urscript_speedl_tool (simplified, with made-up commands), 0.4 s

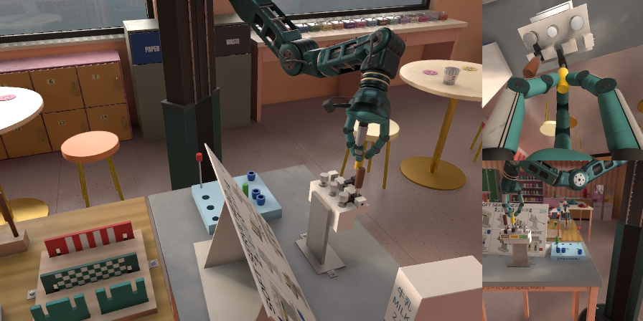R 279 449 779, -1 100 -1, 46 1 89, 12, tips 0 -13 152, 12 7 152, -14 8 152. Base. Camera 750, 0 52 86, 100 0 0

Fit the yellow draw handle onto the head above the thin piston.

speedl(in_tool([0.002, -0.005, 0.033, 0.00, 0.00, 0.00]), a=5)
rq_move(255)
set_thumb([0.000, 0.000, 0.000])
set_index([0.000, 0.000, 0.000])
set_middle([0.000, 0.000, -0.002])
set_base([0.000, 0.000, 0.000])
